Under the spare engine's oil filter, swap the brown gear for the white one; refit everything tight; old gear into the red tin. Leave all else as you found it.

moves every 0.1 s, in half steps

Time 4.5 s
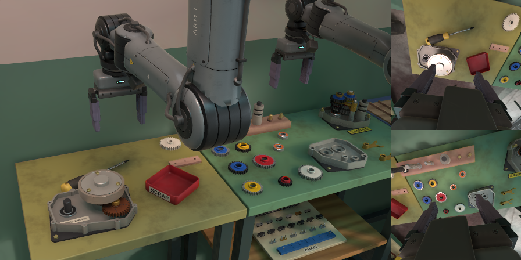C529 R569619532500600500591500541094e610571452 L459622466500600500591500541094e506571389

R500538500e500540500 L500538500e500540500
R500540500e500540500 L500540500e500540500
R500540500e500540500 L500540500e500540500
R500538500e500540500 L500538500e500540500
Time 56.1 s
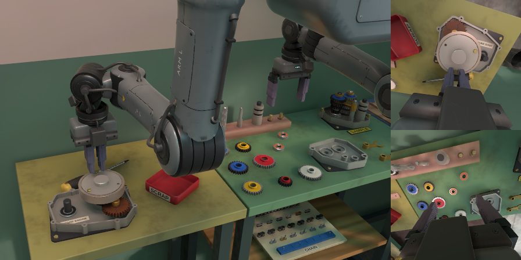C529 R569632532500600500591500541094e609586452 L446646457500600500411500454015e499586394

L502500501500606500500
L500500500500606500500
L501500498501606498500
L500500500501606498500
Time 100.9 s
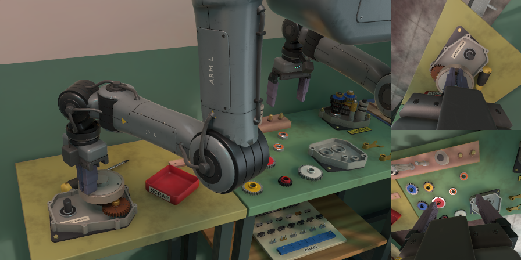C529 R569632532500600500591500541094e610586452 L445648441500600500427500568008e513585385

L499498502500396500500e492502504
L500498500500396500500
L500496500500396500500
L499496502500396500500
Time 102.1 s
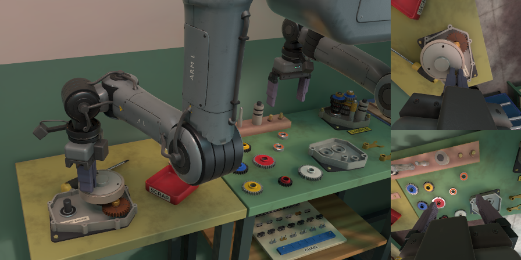C529 R569632532500600500591500541094e610585452 L445647441500600500484500401008e504586390

hold
hold
L499488502e497500483
L502478504500506500500e484498467
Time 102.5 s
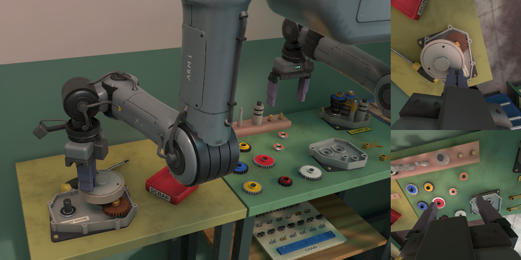C529 R569632532500600500591500541094e610585452 L445647441500600500484500401008e503585388

L512472514500532500500e476496464
L527474528501562498500e481496472
L535484541501584498500
L538496546500596500500
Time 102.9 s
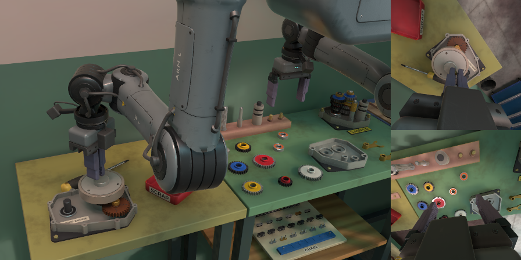C529 R569632532500600500591500541094e610585452 L448641445500600500453500412008e498585382

L540504548502600501500
L540506548503600500500
L542508549501600498500
L539508549500602500500
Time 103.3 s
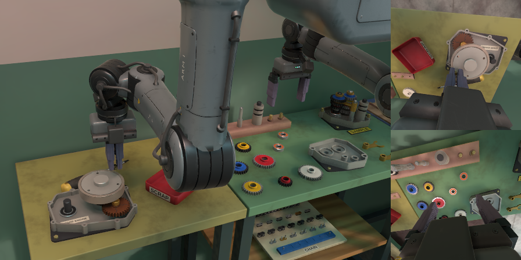C529 R569632532500600500591500541094e610585452 L457642456500600500405500469008e502585384

L540510548500602500500
L542510549503600500500
L540510550503600500500
L539512549500602500500
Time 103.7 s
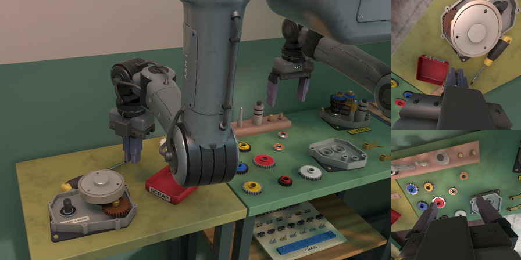C529 R569632532500600500591500541094e610585452 L467645468500600500415500553008e503585387

L538512546500602500500
L540512548501602498500
L540514548501600498500
L540514548500600500500
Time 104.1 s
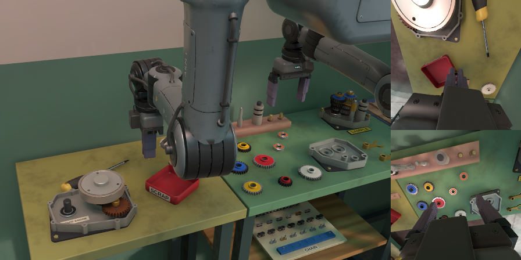C529 R569632532500600500591500541094e610585452 L476648478500600500478500597008e503586393

L540514548500602500500
L540514548500602500500
L540516548501600498500
L538518546501598498500
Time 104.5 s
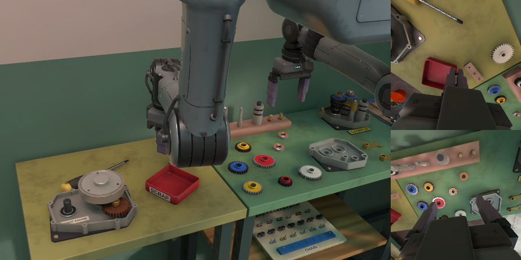C529 R569632532500600500591500541094e610585452 L485651489500600500553500585008e501586400

L537518545500594500500
L533518540500582500500
L518512523501548498500
L505504506501516498500
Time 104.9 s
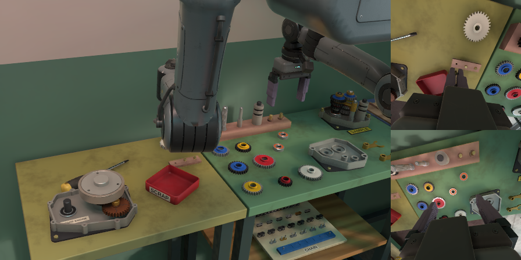C529 R569632532500600500591500541094e610585452 L491655497500600500590500543008e499585408

L501502498
hold
hold
hold
hold
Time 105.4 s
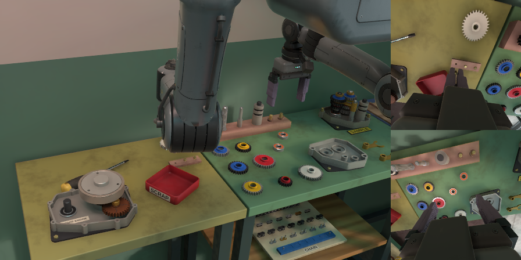C529 R569632532500600500591500541094e610585452 L491655497500600500591500542008e499585408

L500522500
L499540502
L499534502
L498520503
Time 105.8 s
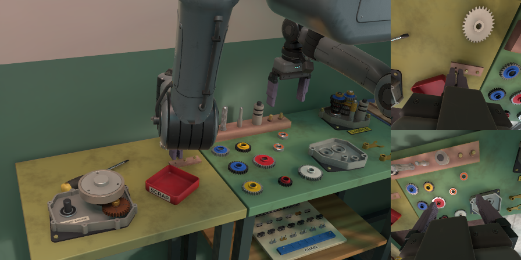C529 R569632532500600500591500541094e610585452 L491661497500600500591500542008e498584410

L498514503e487498508
L499510502
L498510499
L503510500
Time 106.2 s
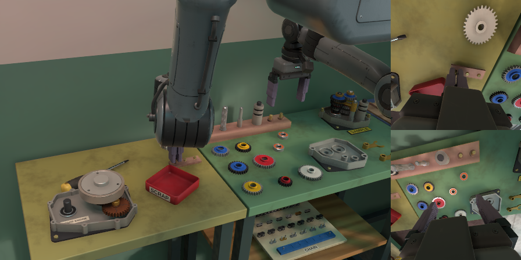C529 R569632532500600500591500541094e610586452 L491664497500600500591500542008e496584411

hold
hold
hold
L500504500
L500508500500500500510
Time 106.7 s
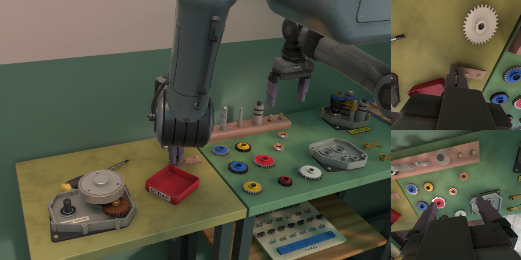C529 R569632532500600500591500541094e610586452 L491664497500600500591500542008e495584411

L500506500500500500506
hold
hold
hold
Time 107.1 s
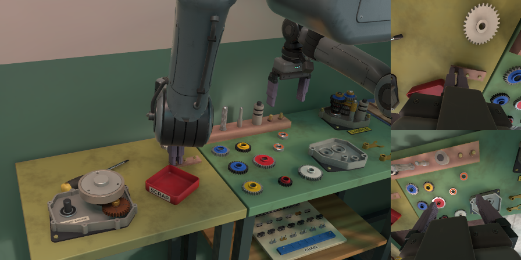C529 R569632532500600500591500541094e610586452 L491665497500600500591500542014e495584411

hold
hold
hold
hold
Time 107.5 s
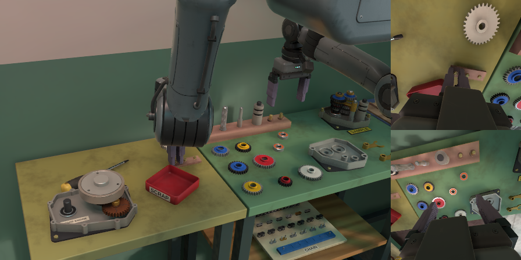C529 R569632532500600500591500541094e610586452 L491665497500600500591500542014e495584411

hold
hold
L500486500
L500472500
L500468500
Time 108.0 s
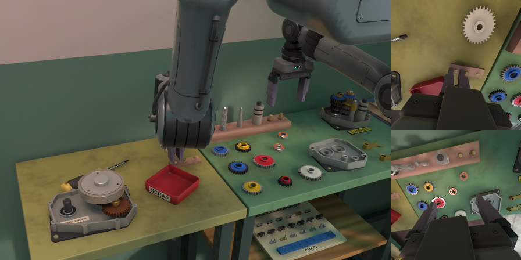C529 R569632532500600500591500541094e610586452 L491661497500600501591500542014e496584411

L497468498500500500533
L482466480
L467464460
L451466441
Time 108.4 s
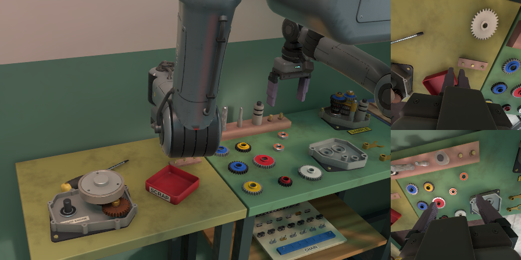C529 R569632532500600500591500541094e609586452 L486654491500600501591499542021e498585405

L444470434
L442474430
L440478429
L440480429
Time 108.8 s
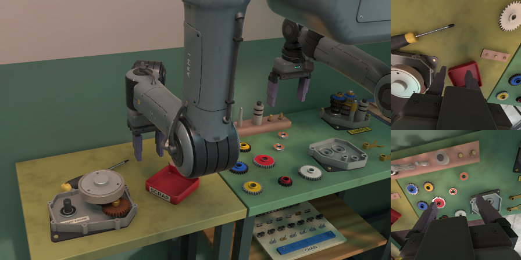C529 R569632532500600500591500541094e609586452 L473648476500600501591499542047e504586394

L440480429
L440480429499502502500
L441482427
L442486430
